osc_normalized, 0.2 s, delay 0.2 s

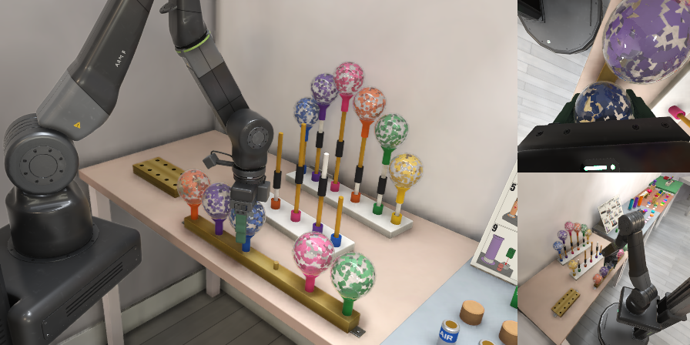R 313 -297 89, 0 1 -100, 98 17 0, 77. Base. Camera -518 -669 661, 83 35 -43, 41 -91 4

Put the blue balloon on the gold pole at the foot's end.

[-0.001, -0.005, 0.000, 0.000, 0.000, 0.000, -0.33, 0.000, 0.000, 0.000]
